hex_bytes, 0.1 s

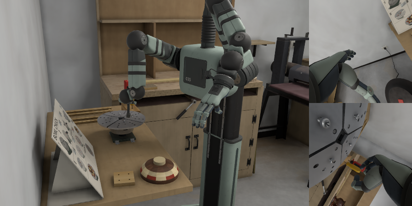R -121 477 1443, 50 44 74, -83 0 56, 12, tips 14 22 90, 14 57 92, 6 37 62, -8 34 55. L 171 336 829, 1 100 0, 67 0 74, 81, tips 13 31 88, 18 -110 90, 4 -111 90, -11 -111 88. Base. Camera 654, 0 32 95, 100 -1 0

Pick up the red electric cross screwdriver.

801805802800800800D7B8008008008008008008008008008008008008068007FF8008008000008008008008008008008008008008008008007B8818746
